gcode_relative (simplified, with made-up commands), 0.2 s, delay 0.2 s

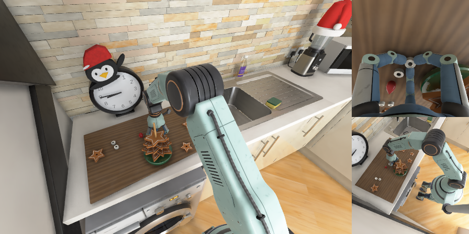R 558 0 920, -1 0 -100, -97 25 1, 17, tips 0 -17 132, 14 8 133, -15 8 132. Base. Camera 45 170 1539, 64 -36 -68, -49 -87 0

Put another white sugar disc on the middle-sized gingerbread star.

G91 G1 X-4.0 Y1.1 Z27.7 A0.0 B0.0 C-1.0 S2.6
